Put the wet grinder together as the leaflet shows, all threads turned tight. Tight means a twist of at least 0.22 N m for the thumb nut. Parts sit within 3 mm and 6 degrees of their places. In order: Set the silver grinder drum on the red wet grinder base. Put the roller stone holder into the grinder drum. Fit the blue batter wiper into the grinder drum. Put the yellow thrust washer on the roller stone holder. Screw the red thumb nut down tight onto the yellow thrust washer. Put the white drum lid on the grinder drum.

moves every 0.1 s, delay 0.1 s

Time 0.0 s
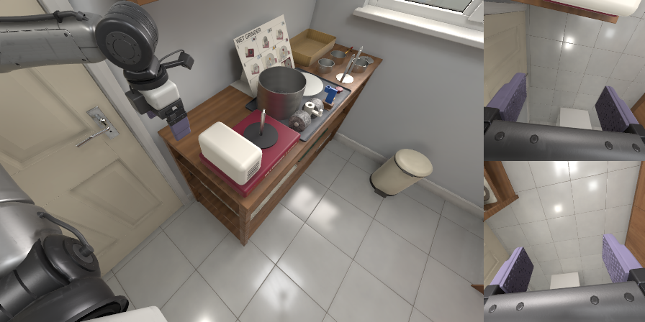C555 R630572232500600500574500432094e608539155 L456579330500600500574500432094e376536315 E542556

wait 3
R500501500e501497499 L500501500e500498501
Re501494499 Le499496502
Re501492498 Le499494503
Re502492498 Le499494503
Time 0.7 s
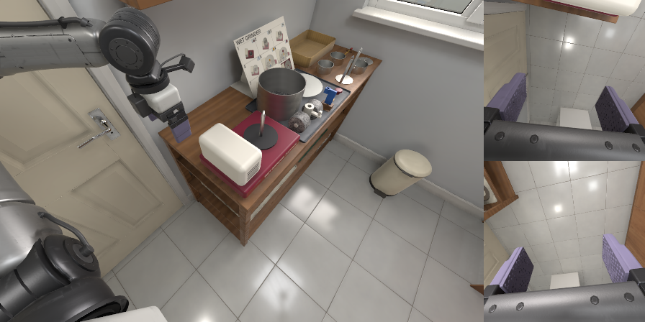C555 R630575232500600500574500432094e608541154 L456581330500600500574500432094e376538316 E542556

Re502491498 Le499492503
Re502490498 Le499492503
Re502488498 Le499491504
Re502487498 Le500489504
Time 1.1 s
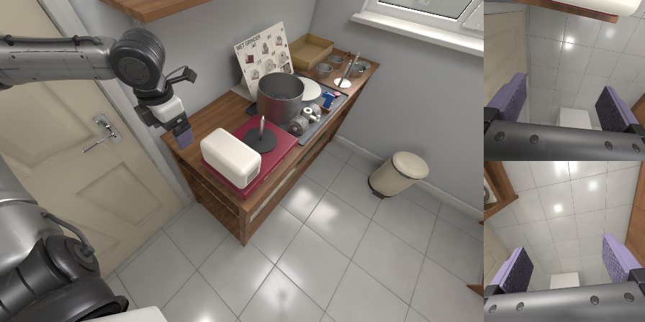C555 R629581232500600500574500432094e609543154 L456587330500600500574500432094e376541317 E542556

Re502486499 Le500488504
Re502486499 Le500488504
Re502485499 Le500487504
Re502485499 Le501485504
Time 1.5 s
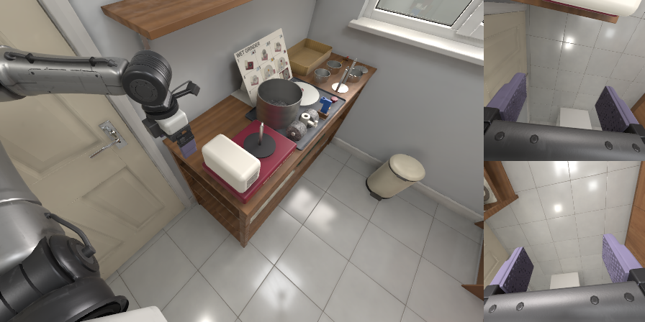C555 R630591232500600500574500432094e610547153 L456597330500600500574500432094e376546319 E542556

Re502485500 Le501485503
Re502485500 Le501485503
Re502485500 Le502485503
Re502486500 Le502484503
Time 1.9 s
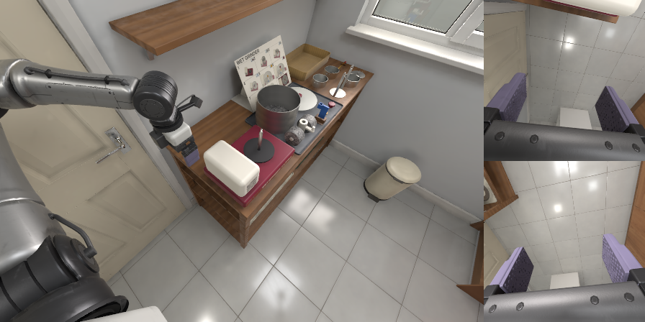C555 R630600232500600500574500432094e611550153 L456606330500600500574500432094e376549320 E542556

Re502487501 Le502485503
Re501488501 Le502486503
Re501489501 L500499500e502487503
R500499500e501491501 Le502489502
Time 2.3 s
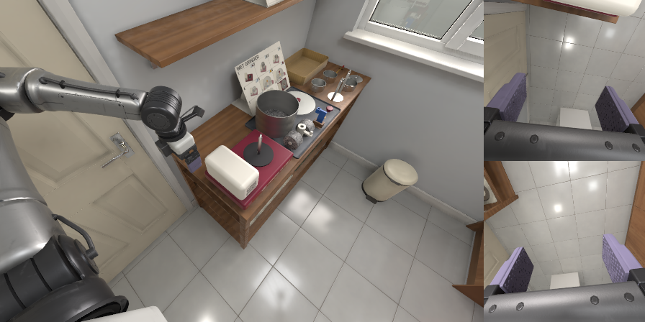C555 R630608232500600500574500432094e611552153 L456614330500600500574500432094e377551321 E542556

Re501493501 Le502491502
hold
Re500496500 Le501495501
hold
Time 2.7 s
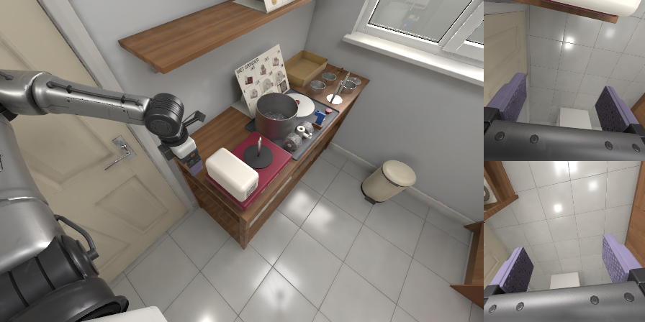C555 R630612232500600500574500432094e612553153 L457618330500600500574500432094e378551322 E542556

hold
hold
hold
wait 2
L499500501500499500500
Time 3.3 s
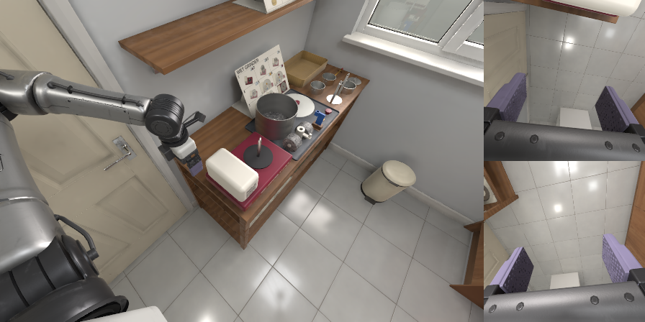C555 R630612232500600500574500432094e612553154 L457618330500600500574500432094e378551322 E542556

L498502501499497499500
L497503502499496498500e494508497
L497505503499495498500
L497506504498493498500
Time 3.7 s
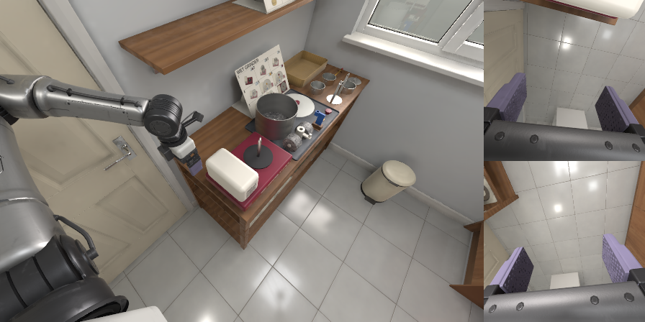C555 R630612232500600500574500432094e612553154 L456620330502600499576498435094e376553322 E542556

L497509504497492497500e490520496
L497511503496491496500e490525495
L499513503496491495500e491527495
L502515502495490495500e493530496
